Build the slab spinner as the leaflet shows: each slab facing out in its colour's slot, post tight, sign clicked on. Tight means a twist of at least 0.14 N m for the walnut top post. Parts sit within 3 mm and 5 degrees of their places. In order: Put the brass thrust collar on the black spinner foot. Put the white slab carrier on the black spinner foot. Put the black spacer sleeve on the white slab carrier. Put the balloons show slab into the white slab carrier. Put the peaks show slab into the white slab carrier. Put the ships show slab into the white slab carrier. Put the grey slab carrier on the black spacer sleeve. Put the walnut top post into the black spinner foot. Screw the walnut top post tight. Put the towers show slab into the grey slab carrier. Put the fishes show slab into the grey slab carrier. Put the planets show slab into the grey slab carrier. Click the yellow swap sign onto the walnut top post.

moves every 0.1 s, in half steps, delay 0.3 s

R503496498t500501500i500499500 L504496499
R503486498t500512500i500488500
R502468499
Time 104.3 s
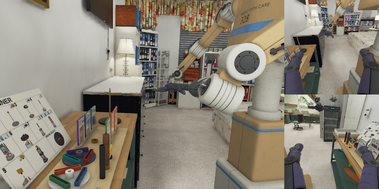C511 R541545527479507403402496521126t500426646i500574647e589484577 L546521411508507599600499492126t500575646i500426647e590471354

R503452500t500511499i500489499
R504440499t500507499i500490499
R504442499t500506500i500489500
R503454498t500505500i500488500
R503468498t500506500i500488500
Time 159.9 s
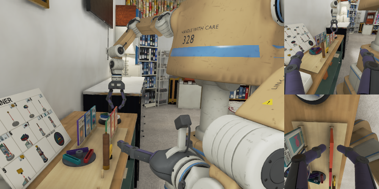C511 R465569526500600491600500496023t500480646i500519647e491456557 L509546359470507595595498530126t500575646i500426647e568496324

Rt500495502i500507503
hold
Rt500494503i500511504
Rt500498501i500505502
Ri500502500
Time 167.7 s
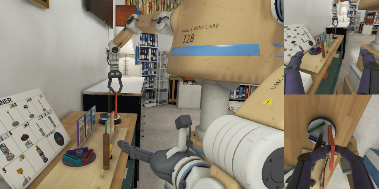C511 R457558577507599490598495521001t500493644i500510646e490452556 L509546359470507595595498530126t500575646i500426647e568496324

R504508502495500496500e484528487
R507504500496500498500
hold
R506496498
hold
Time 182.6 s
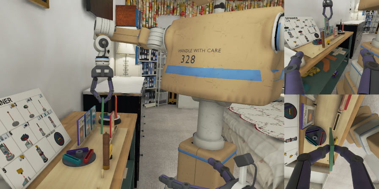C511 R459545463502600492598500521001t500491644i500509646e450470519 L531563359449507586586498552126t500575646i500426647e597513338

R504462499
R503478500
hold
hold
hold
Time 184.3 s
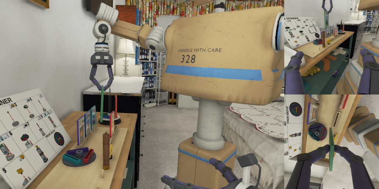C511 R459532459502600492597500523001t500491644i500509646e450458516 L533563357447507584584499554126t500575646i500426647e599513338

B516505538
B507503519
hold
hold
hold
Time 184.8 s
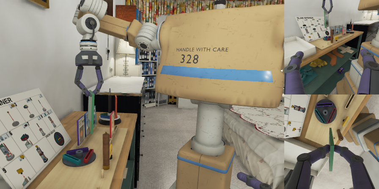C511 R455532427504600493592500540001t500491644i500509646e437458483 L546564340433507574574498568126t500575646i500426647e614513334

hold
hold
hold
hold
R504500502 L502498503
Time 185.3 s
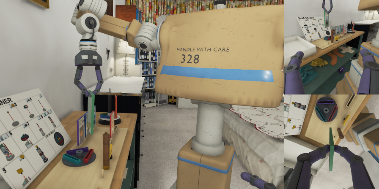C511 R455532427504600493591500541001t500491644i500509646e436458481 L547563340432507573573498568126t500575646i500426647e615513334

R503512500e499512496 L502510503e494516502
R501528502e499530496 L502528503e496532501
R501540502e499542496 L503542500e492546503
R503548500e498546494 L503550500e487550506
R503542500e498542494 L502542503e491546504
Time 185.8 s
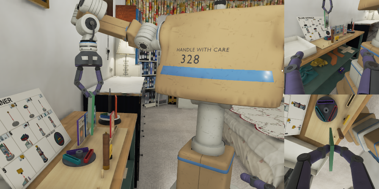C511 R455534427504600493591500541001t500491644i500509646e436459481 L547564340432507573573498568126t500575646i500426647e615514334

R504538502e499540496 L502536503e496540501
R504534502e500538497 L503534500e497538500
R503526500e500534497 L504528502e504534495
R501512502e500522497 Le507520493
L501498502
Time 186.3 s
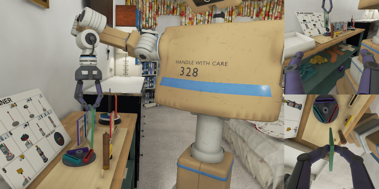C511 R455546427504600493591500541001t500491644i500509646e436471481 L547577340432507573573498568126t500575646i500426647e614526335

hold
hold
hold
R503496500
R503492500t500528483i500457466 L502492503
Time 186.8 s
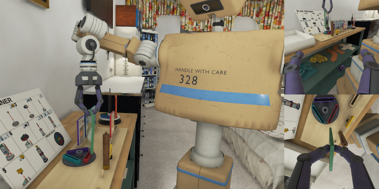C511 R455550427504600492591500541001t500491644i500509646e436476482 L547581340432507573573499568126t500575646i500426647e615530333

R503482500e499484496 L502482503e498486501
R504470502e499470496 L504470502e495474503
R504460502e499460496 L504460502e492464503
R502452503e500456497 L502452503e496458501
R501444502e502452496 L502442503e503450498
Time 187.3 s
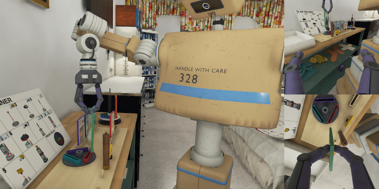C511 R455547426504600492591500541001t500491645i500509646e436475481 L547579340432507573573498568126t500575646i500426647e616529333

R503444500e502452496 L504444502e502452499
R503452500e501454494 L504450502e496456501
R503456500e499458496 L501456502e492460503
R503456500e499458496 L501456502e494460502
R504460502e499460496 L502458503e492462503
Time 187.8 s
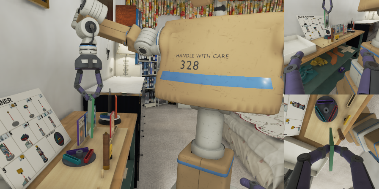C511 R455534427504600492591500541001t500491645i500509646e437463482 L547566340432507573573498568126t500575646i500426647e617517333

R504458502e499458496 L502458503e494462502
R501456502e500458497 L502456503e496460501
R501454502e499458496 L504454502e496460501
R504456502e499458496 L504456502e494460502
R504456502e499458496 L502456503e492460503
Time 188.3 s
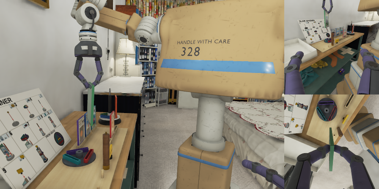C511 R455523427504600493591500541001t500491645i500509646e437451482 L547554340432507573573498568126t500575646i500426647e616506333

R503456500e499458496 L502456503e494460502
R503458500e499458496 L502456503e496460501
R503456500e499458496 L502456503e494460502
R502458503e499458496 L502458503e492462503
R502462503e499460496 L504462502e491464504
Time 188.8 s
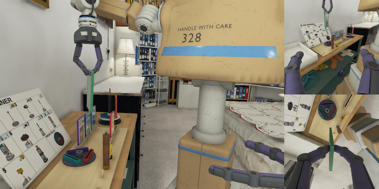C511 R455512427504600493591500541001t500491645i500509646e437440482 L547543340432507573573498568126t500575646i500426647e616494333

R503466500e498462494 L504466502e486466508
R503478500e498474494 L502478503e487478506
Le492492503
hold
L504494502
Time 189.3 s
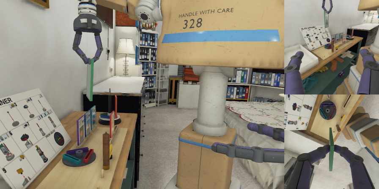C511 R455503426504600493591500541001t500491645i500509646e437429482 L547534340432507573573498568126t500575646i500426647e615484334

R504494502
hold
B499500499
B495500489
B487499473
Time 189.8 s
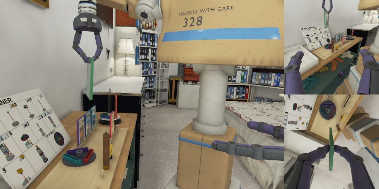C511 R455502427504600493591500541001t500491645i500509646e437428482 L547533340432507573573498568126t500575646i500426647e615483334

B478499457
B472499444
B469499437
B468499437
B472499443
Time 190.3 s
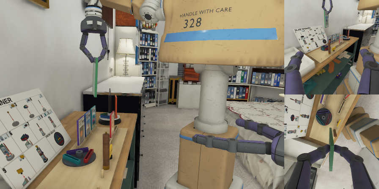C511 R458502443503600493595500532001t500491645i500509646e443428497 L541534348439507579579498561126t500575646i500426647e611483335

B478499455
B486500472
B494500488
hold
hold
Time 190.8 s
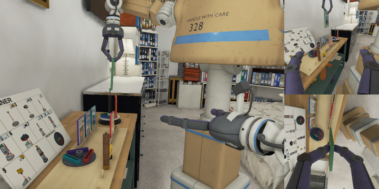C511 R469502478501600492599500512001t500491645i500509646e466428533 L531533368456507590590498544126t500575646i500426647e595483342

hold
hold
R484514519500528500500e504504512
R456532531499560498500e509512523
R437546542497584500500e510526532
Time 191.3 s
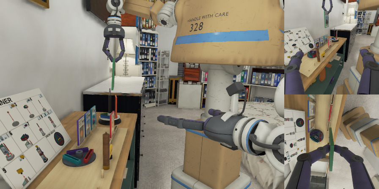C511 R469502479501600492599500511001t500491645i500509646e469428537 L531533369457507590590498543126t500575646i500426647e594483343

R426554551498598501500
R421554558498606501500
R423548564498604504500
R423544572498606504500
R424536576498608504500
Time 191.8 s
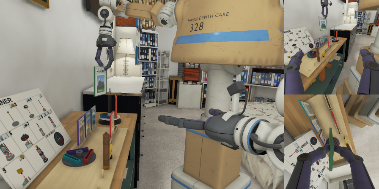C511 R454514489497600491585498447001t500491645i500509646e471434544 L531533369457507590590498543126t500575646i500426647e594483343

R423530582501608504500
R422524587502606506500
R423520589502606506500
R429520590501604504500
R445522591502606506500
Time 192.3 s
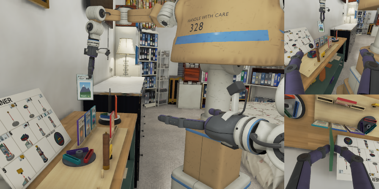C511 R432525509490599497502497400001t500491645i500509646e473443550 L531533369457507590590498543126t500575646i500426647e594483342

R464526592502606506500
R491530590503604505500
R512534590503604505500
R534538589503604505500
R553542592504606502500
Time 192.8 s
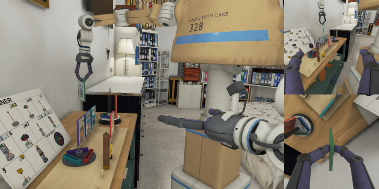C511 R417533534490599509418497443001t500491645i500509646e471445547 L531533369457507590590498543126t500575646i500426647e594483342

R561542589504600502500
R561544589504600502500
R557548580503592500500t500527484i500457465
R546548565503574500500
R528546539501546502500
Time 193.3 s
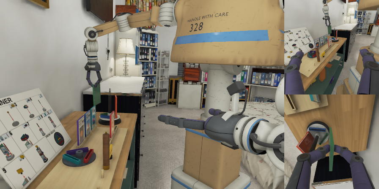C511 R429545559502599516407496535001t500491645i500509646e474450552 L531533369457507590590498543126t500575646i500426647e594483342

R513540515501518502500
R506524501
hold
R504496499
hold
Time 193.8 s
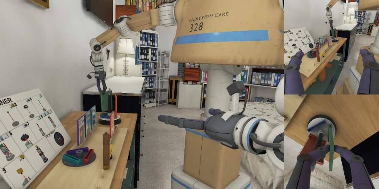C511 R437558571510598515433495574001t500491645i500508646e474456550 L531533369457507590590498543126t500575646i500426647e594483343

hold
R500496497498500501500
R499496496497502500500
R500498497
R504500499
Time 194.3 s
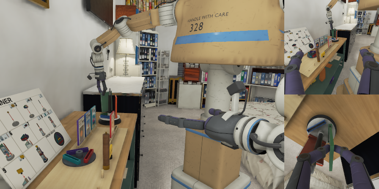C511 R437559571509598515433495574001t500491645i500508646e474456550 L531533369457507590590498543126t500575646i500426647e594483343

R504502499e501512494
R503504500e500514493
R504504499e496510491
R501504494e497512490
R500504497e496510488
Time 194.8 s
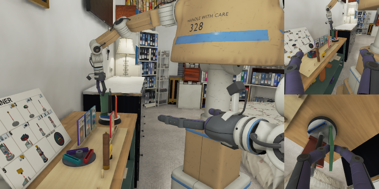C511 R436560570510599514433496574001t500491645i500508646e473457549 L531533369457507590590498543126t500575646i500426647e594483343

R503504500
R507504503498500504500
R512506506495500506500
R512506506495500506500
R509504506
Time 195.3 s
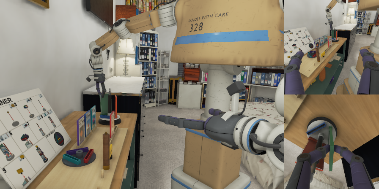C511 R436562570509599514433496574001t500491645i500508646e473460548 L531533369457507590590498543126t500575646i500426647e594483342

R506500501500500503500
R504498499500500503500
hold
hold
hold
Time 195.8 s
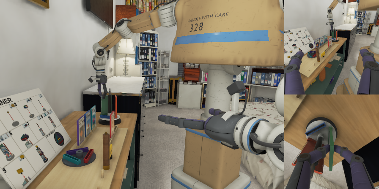C511 R437564571506599511433495574001t500491645i500508646e475459551 L531533369457507590590498543126t500575646i500426647e594483342

hold
hold
R506496501
hold
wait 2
Rt500515493i500475486
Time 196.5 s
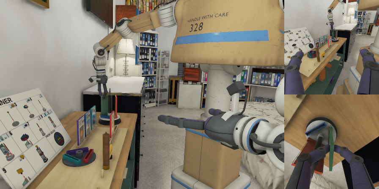C511 R438564572505599511434495575001t500491645i500508646e476458552 L531533369457507590590498543126t500575646i500426647e594483342

Rt500501500i500499500
Rt500498500i500502500
Rt500496500i500504500
Rt500493500i500507500
Rt500491500i500508500
Rt500495500i500506500
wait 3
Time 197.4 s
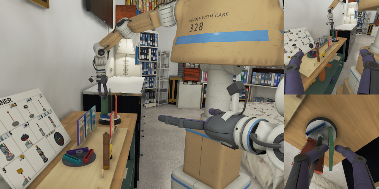C511 R438564572505599511434495575016t500483645i500516646e476458552 L531533369457507590590498543126t500575646i500426647e594483342

R504466499
R503438498500496500500
R503436490499484498500
R505448479500466497500
R504470460503438498500
R502490444505412497500
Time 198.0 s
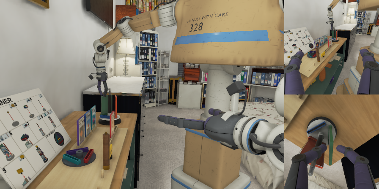C511 R437558571505599511433495574021t500481645i500519646e478455556 L531533369457507590590498543126t500575646i500426647e594483342

R501500436505398497500
R499502437505398497500
R503500439505400497500
R503500439504400499500
R502500440504400502500
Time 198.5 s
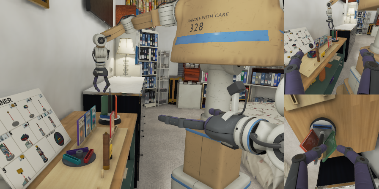C511 R437552560498599515402496518021t500481645i500519646e481451559 L531533369457507590590498543126t500575646i500426647e594483343

R500500438504398502500
R502500440504398502500
R503502442502400503500
R503502442502400503500
R500500441501398504500
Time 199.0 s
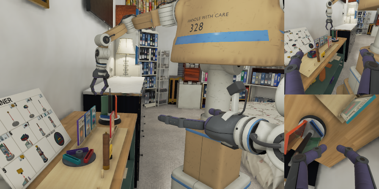C511 R436553543485598512428498431021t500481645i500519646e482451560 L531533369457507590590498543126t500575646i500426647e594483342

R501500443499400506500
R501500446499404506500
R499500444499400506500
R498500445498402504500
R497500443496404505500
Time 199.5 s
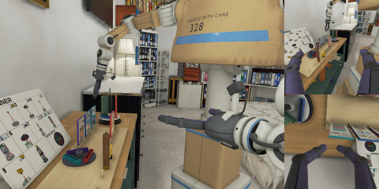C511 R435554527477597496514499401021t500481645i500519646e482451560 L531533369457507590590498543126t500575646i500426647e594483342

R497500443496404505500
R495504445495404503500e464512459
R497510448495408503500
R496526463497440502500
R503544483500472500500
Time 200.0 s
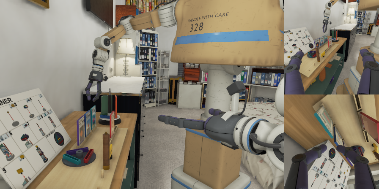C511 R434555511487596475587500451021t500481645i500519646e478454556 L531533369457507590590498543126t500575646i500426647e594483342

R504532495498490501500
R503508500500498503500
hold
hold
R503496500500500500500
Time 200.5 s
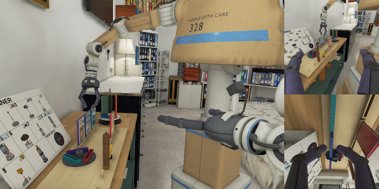C511 R433563502500595469600499497021t500481645i500519646e471458545 L531533369457507590590498543126t500575646i500426647e594483342

hold
R503504500
R503520498500502500500
R503530498
R504530499
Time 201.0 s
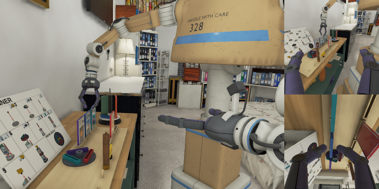C511 R433563503499595469600500498021t500481645i500519646e471458545 L531533369457507590590498543126t500575646i500426647e594483343

R503520500
R504508499
hold
R503496500
hold
